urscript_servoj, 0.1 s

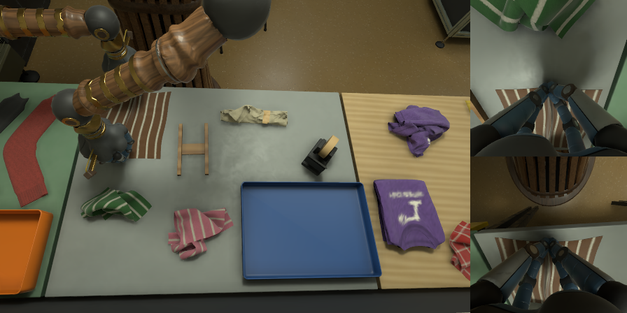R joints 43 53 -129 125 39 -86 56, 319 -37 22, -2 1 -100, 74 67 0, 0, tips 0 -8 183, 8 1 183, 0 11 181, -12 -2 180. L joints 11 76 -121 88 73 -60 -142, 585 -54 21, 2 1 -100, 67 -74 1, 2, tips 0 8 181, 6 -3 182, 0 -14 177, -11 1 175. Torso joints 477. Base. Camera 890 266 800, -37 7 -93, 1 100 7
servoj([0.7550, 0.9184, -2.2587, 2.1898, 0.6738, -1.4985, 0.9730]) # right
rq_move(255) # right
set_thumb([0.000, -0.008, 0.183]) # right
set_index([0.008, 0.001, 0.183]) # right
set_middle([0.000, 0.011, 0.181]) # right
set_ring([-0.012, -0.002, 0.180]) # right
servoj([0.2005, 1.3209, -2.1098, 1.5431, 1.2715, -1.0456, -2.4815]) # left
rq_move(252) # left
set_thumb([0.000, 0.008, 0.181]) # left
set_index([0.006, -0.003, 0.182]) # left
set_middle([0.000, -0.014, 0.177]) # left
set_ring([-0.011, 0.001, 0.175]) # left
set_torso([0.477])
set_base([0.000, 0.000, 0.0000])

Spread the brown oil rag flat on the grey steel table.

servoj([0.7547, 0.9215, -2.2493, 2.2146, 0.6708, -1.5252, 0.9916]) # right
set_thumb([0.000, 0.024, 0.161]) # right
set_index([-0.036, 0.000, 0.152]) # right
set_middle([0.000, -0.028, 0.151]) # right
set_ring([0.025, 0.000, 0.152]) # right
servoj([0.2091, 1.3335, -2.0999, 1.5645, 1.2827, -1.0586, -2.4799]) # left
rq_move(255) # left
set_thumb([0.000, -0.020, 0.161]) # left
set_index([-0.037, 0.000, 0.152]) # left
set_middle([0.000, 0.018, 0.155]) # left
set_ring([0.017, 0.000, 0.156]) # left
set_base([0.000, 0.000, -0.0001])
